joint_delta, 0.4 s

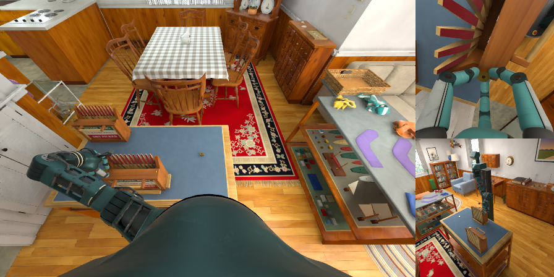R joints -67 46 66 -41 -94 -117, 368 479 1065, 6 1 -100, -99 10 -6, 19, tips 0 -21 153, 15 9 152, -14 8 152. Torso joints 806. Base. Camera 104 2 1692, 59 1 -81, 1 -100 0

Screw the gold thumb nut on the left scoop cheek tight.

R502625242486341905485t500506498i495497498m505497498 B500500500
